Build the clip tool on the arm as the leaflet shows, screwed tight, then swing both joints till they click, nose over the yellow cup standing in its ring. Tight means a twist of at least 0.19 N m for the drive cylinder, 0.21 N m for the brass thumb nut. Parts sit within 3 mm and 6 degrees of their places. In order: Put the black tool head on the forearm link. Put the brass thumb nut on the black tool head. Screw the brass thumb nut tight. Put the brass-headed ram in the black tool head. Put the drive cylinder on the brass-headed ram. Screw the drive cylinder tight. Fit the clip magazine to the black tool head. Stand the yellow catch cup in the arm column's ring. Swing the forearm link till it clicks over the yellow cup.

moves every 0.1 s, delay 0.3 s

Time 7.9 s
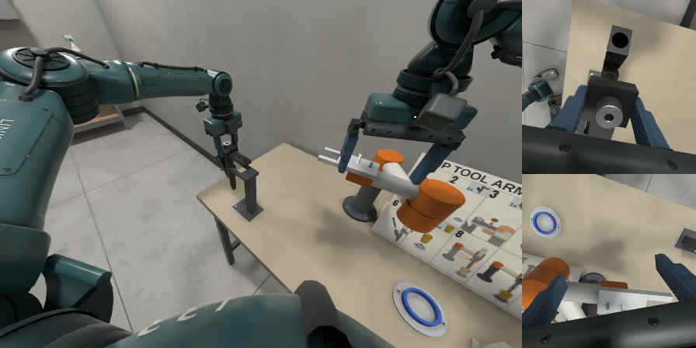C541 R558551307501600501403500526110e617509262 L476580384500600500569500573052e431517324 E515541

R511499485 L547462494501496500500e543490496
L548465483501496500500e532486493
L546469475501496500500e522483491
L545474469501497500500e517482491
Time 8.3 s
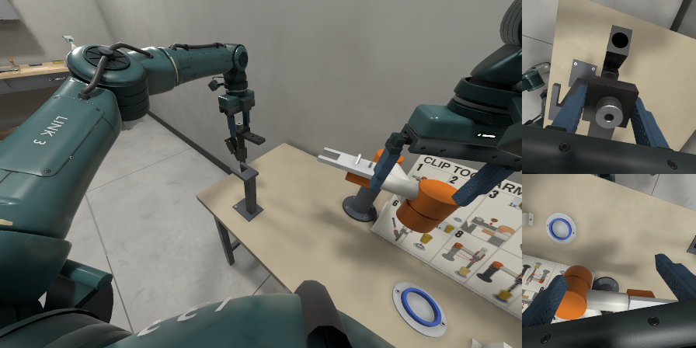C541 R565551298500600501403500526110e623512252 L493566388500600500564500577052e453516325 E515541

L544478465500497500500e514483489
L543481462500497499500e513483490
L541485460e512484490
L540489459500498500500e514486489
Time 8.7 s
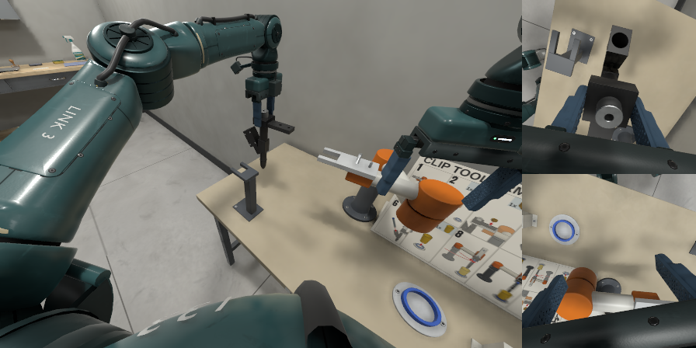C541 R565551298500600501403500526110e623512252 L512555375499600500560500580052e461509321 E515541

L535493462e513489490
L530497466500499500500e512492492
L523500473e510495494
L518501480e509498496
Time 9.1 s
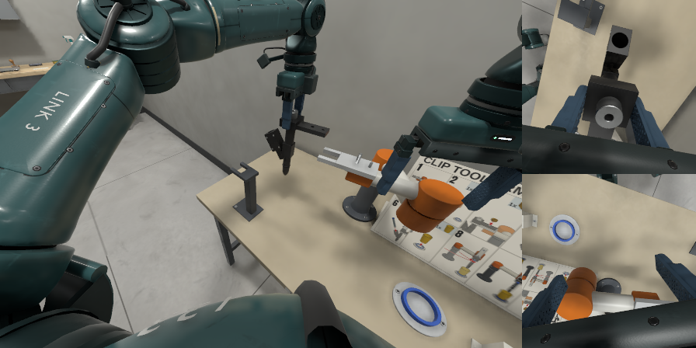C541 R565551298501600501403500526110e623512252 L527552360499600501557500582052e467503317 E515541

L510500489e505499497
Le502499499
hold
hold
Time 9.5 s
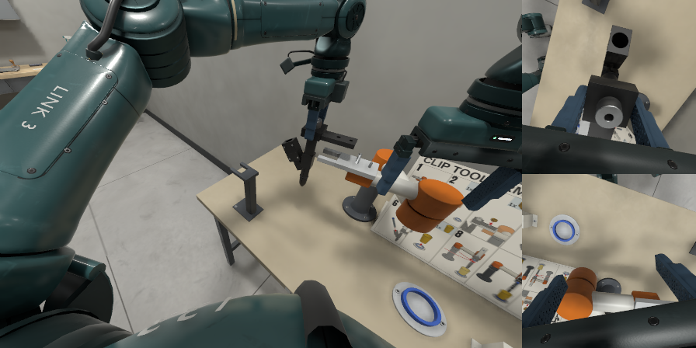C541 R565551298500600501403500526110e623512252 L537553349499600501557500582052e470502315 E515541

hold
hold
R500500499
L499497500
hold
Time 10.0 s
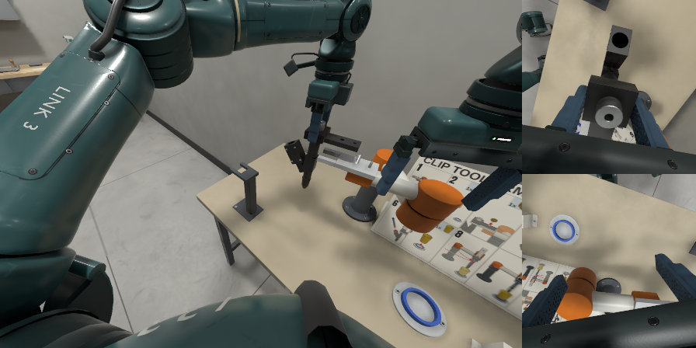C541 R565551298501600501403500526110e623512252 L537553349499600501557500582052e470502315 E515541

R500499499
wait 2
L507498494
L513500489
R500500499 L517500487
L517498488
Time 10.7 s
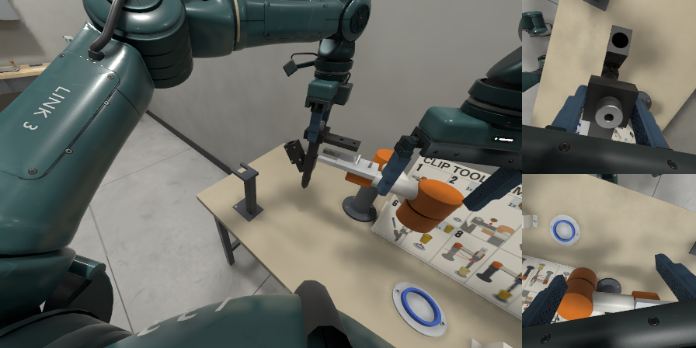C541 R565551297501600501403500526110e623512252 L539553348499600501557500582052e471502315 E515541

L514497490
L511497491
L507498494e506498495
L504500497e503498496
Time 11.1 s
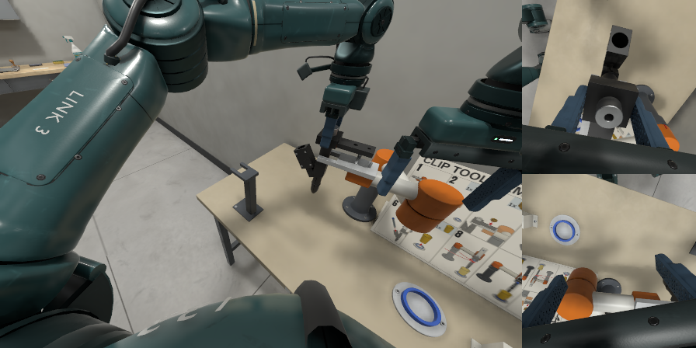C541 R565551297501600501403500526110e623512252 L545554344499600501557500582052e476503313 E515541

L501501499
L500502499
L499502500
L499502500
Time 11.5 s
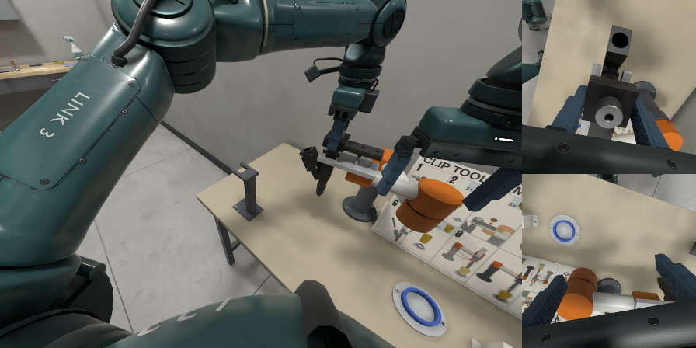C541 R565551297500600501403500526110e623512252 L547555342499600501557500582052e478503312 E515541

hold
hold
hold
hold
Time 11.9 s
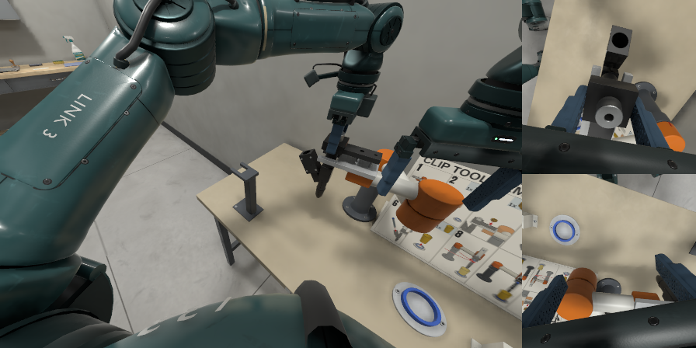C541 R565551297500600501403500526110e623512252 L547557342499600500557500582052e478503312 E515541

L500503499
L500510499
L500511500
L500508500
L500503499
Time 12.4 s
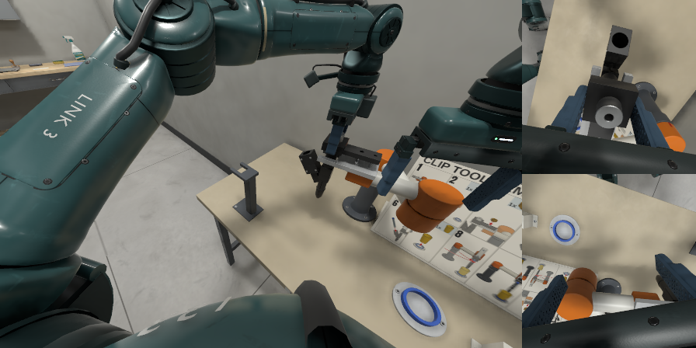C541 R565551297501600501403500526110e623512252 L547559342499600501557500582051e478504313 E515541

hold
hold
L500500500500500499526
L500499500
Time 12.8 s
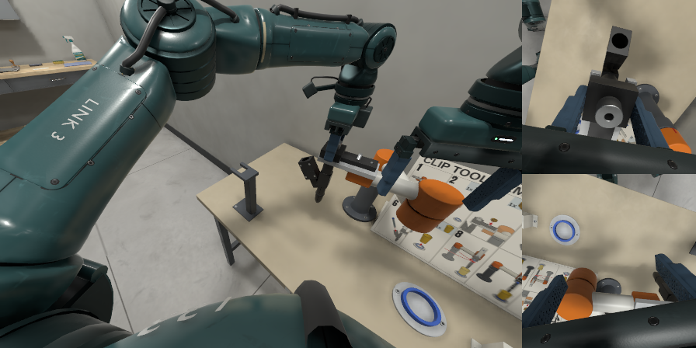C541 R565551297500600501403500526110e623512252 L547562342499600501557500582052e477505314 E515541

hold
hold
hold
hold
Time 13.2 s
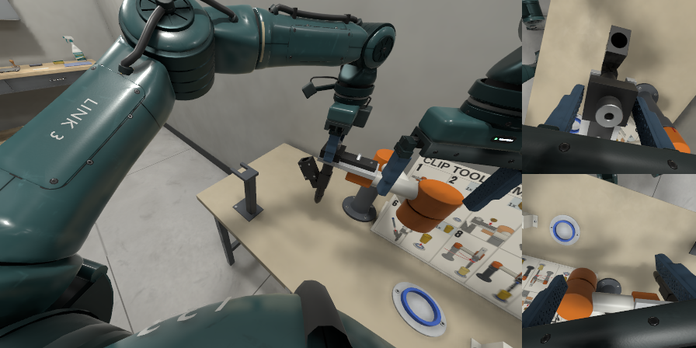C541 R565551297501600501403500526110e623512252 L547561342500600501557499582070e477505314 E515541

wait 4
E492500
E468500
E435500
E406500
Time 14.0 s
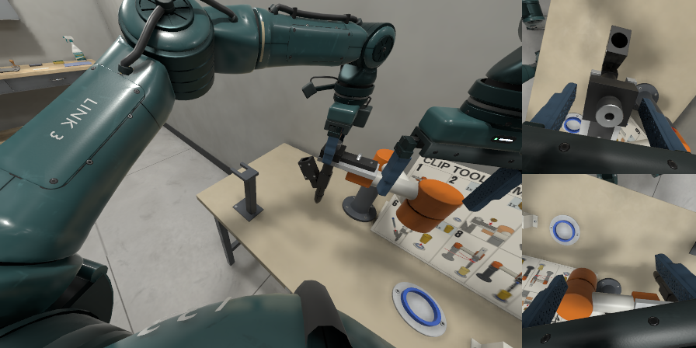C541 R565551297501600501403500526110e623512252 L547562342500600501557499582078e477505314 E515541

E390500
E394500
E416500
hold
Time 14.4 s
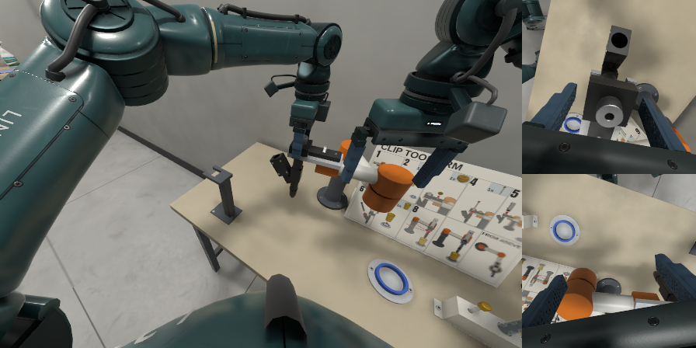C541 R544551313500600501400500498110e613512285 L514562351500600501532499595078e455505304 E498541

hold
hold
hold
hold
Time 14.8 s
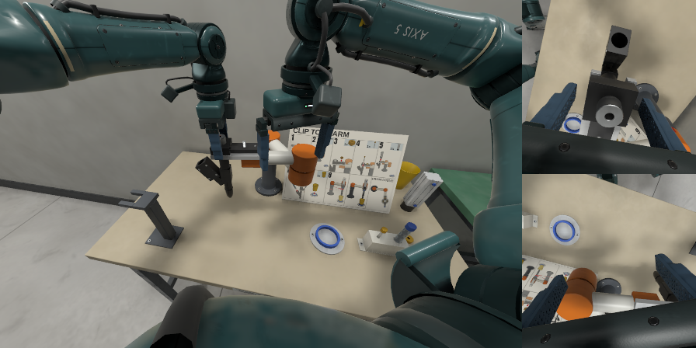C541 R514551323500600501407500464110e588512320 L473562348500600501498499600078e433505284 E479541

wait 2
R513508502501505500500 L500491500
R527516504502511500500 L500480500
R538521504502517501500 L502471500
R545523503501522501500 L499469498e509487495
